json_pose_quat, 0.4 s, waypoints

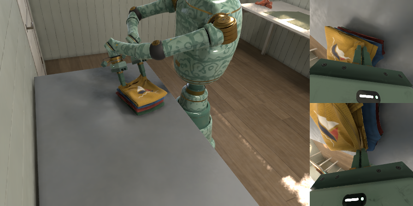R 343 -42 905, -15 51 -85, 24 -81 -53, 3. L 482 28 906, -14 45 -88, 26 -84 -47, 5. Base. Camera 724 1144 1641, -29 -74 -60, -94 33 5
{"right": {"position": [0.343, -0.042, 0.905], "rotation": [0.274, -0.951, -0.139, 0.039], "gripper": 0.003}, "left": {"position": [0.482, 0.028, 0.906], "rotation": [0.240, -0.959, -0.143, 0.038], "gripper": 0.005}, "base": [0.000, 0.000, 0.000]}

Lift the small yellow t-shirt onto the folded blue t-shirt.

{"right": {"position": [0.343, -0.042, 0.904], "rotation": [0.275, -0.951, -0.139, 0.039], "gripper": 0.000}, "left": {"position": [0.482, 0.028, 0.904], "rotation": [0.241, -0.959, -0.143, 0.037], "gripper": 0.000}}
